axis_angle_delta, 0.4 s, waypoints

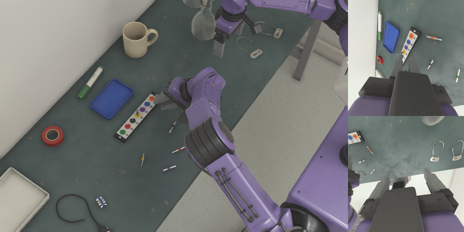R 526 -250 195, 0 0 -100, 0 -100 0, 94. L 598 -16 88, 61 17 -78, -75 -19 -63, 20. Camera 67 748 1546, 28 -44 -86, -82 -57 3

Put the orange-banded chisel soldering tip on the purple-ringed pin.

right position: 0.0 0.0 0.0
left position: -0.1 -1.9 -0.2; rotation: 0.70 0.13 -0.70 31.5; gripper: 2.3
